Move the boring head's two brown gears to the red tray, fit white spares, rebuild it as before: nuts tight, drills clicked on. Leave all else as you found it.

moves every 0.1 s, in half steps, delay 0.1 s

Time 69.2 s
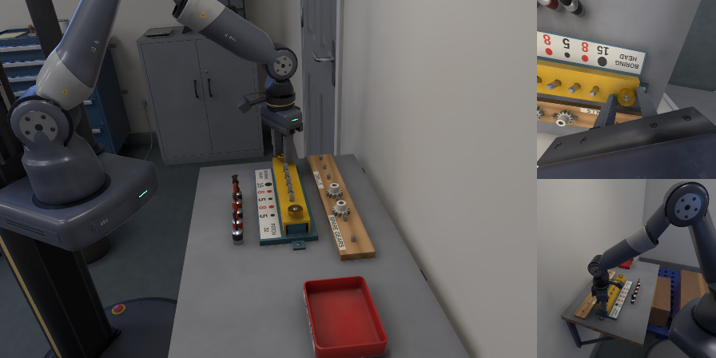C530 R503608467500600500466500594037e441494452

R499500498501610498500
R499498498501612498500
R496498499500610500500
R498498499500612500500
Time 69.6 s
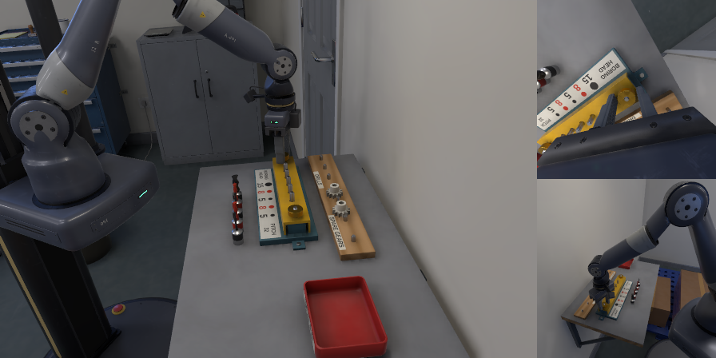C530 R503608467500600500546500589037e441494452

R498498499500612500500
R498498499500610500500
R498498499498612499500
R498500499498610499500
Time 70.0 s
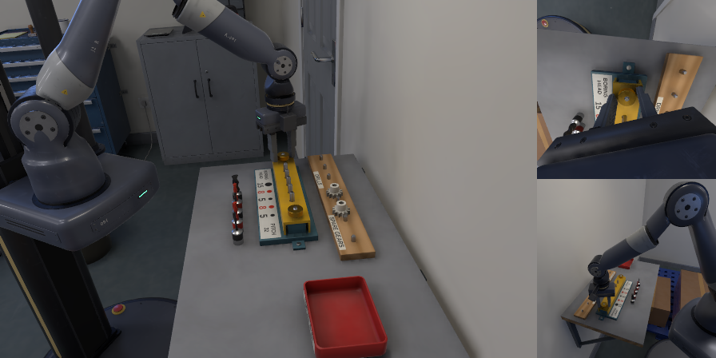C530 R503608467500600500597500526037e441494452

R498500499500612500500
R499498498501610498500
R499498498501600498500
R498498499500582500500
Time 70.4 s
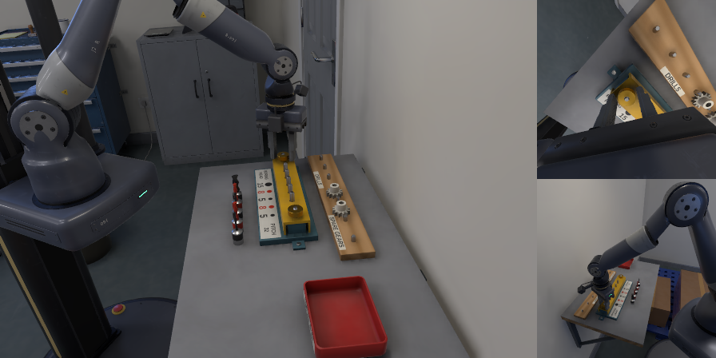C530 R503608467500600500584500447037e441494452

R498498499500552500500
R498498499500522500500
hold
hold
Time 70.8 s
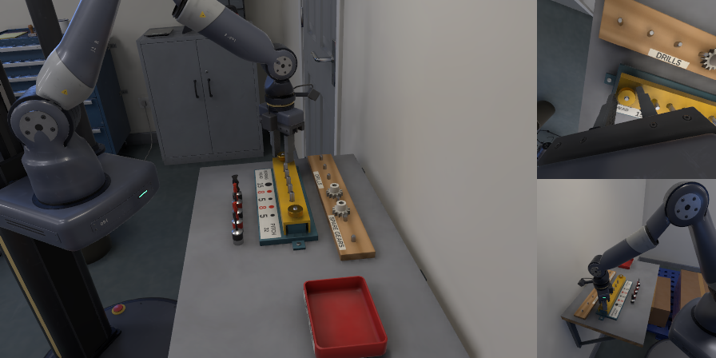C530 R503608467500600500563500422037e441494452

R498500499500494500463
R498500499500472500500
R498498499500444500500
R496498499500416500500
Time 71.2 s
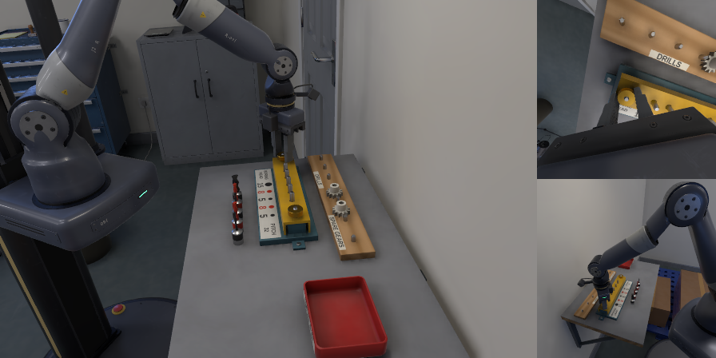C530 R503609467500600500574500432028e442494452

R496498499500398500500
R496498499500392500500
R496498499502390501500
R496498499502390501500
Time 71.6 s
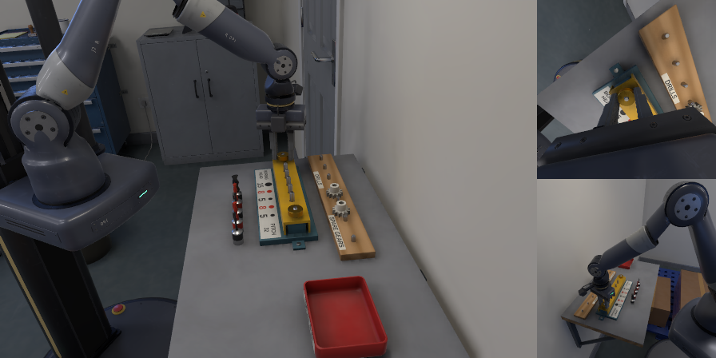C530 R503609467500600500600500501028e441494452

R496498499500388500500
R496498499500388500500
R496498499500390500500
R496498499501388502500
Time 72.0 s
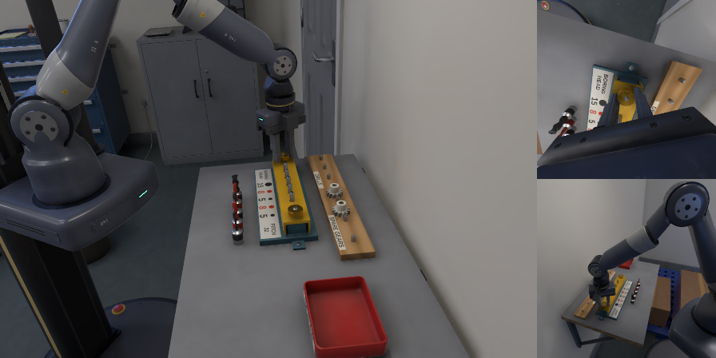C530 R503608467501600500567500575028e441494452

R496498499501388502500
R496498499500390500500
R496498499500390500500
R496498499500390500500
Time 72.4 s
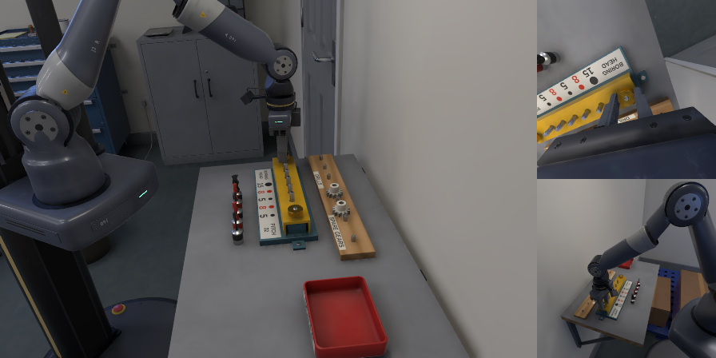C530 R503608467500600500489500599028e441494452

R496498499500390500500
R496498499499390502500
R496498499499390502500
R496498499502388501500
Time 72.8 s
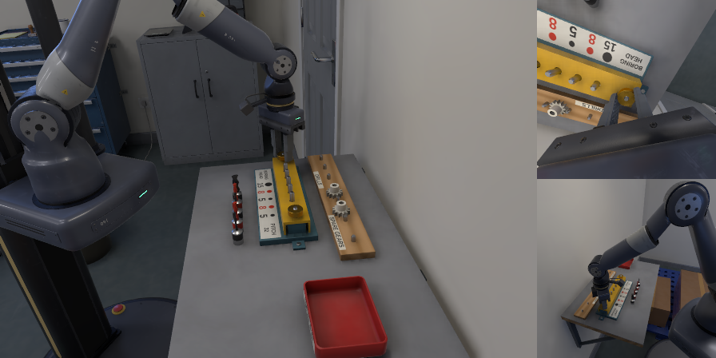C530 R503608467500600500419501559028e441494452

R496498499502390501500
R496498499499390502500
R496498499499388502500
R496498499499388502500
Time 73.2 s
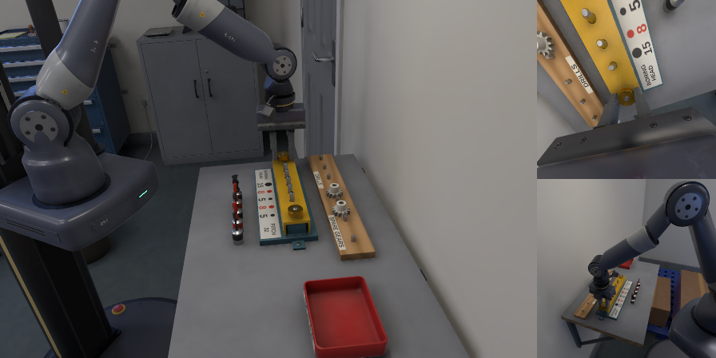C530 R503608467501600500402501480028e441494452

R496498499499390502500
R496498499500390500500
R496498499500390500500
R496498499499408502500
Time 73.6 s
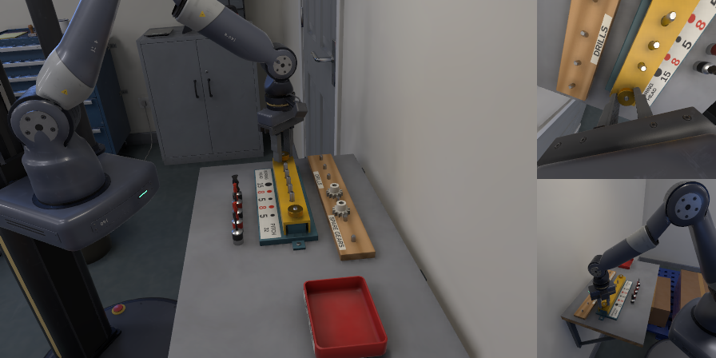C530 R503608467501600500448500414028e441493452

R496498499499432502510
R496498499500488500500
R498498499500542500500
R500498500500580500500
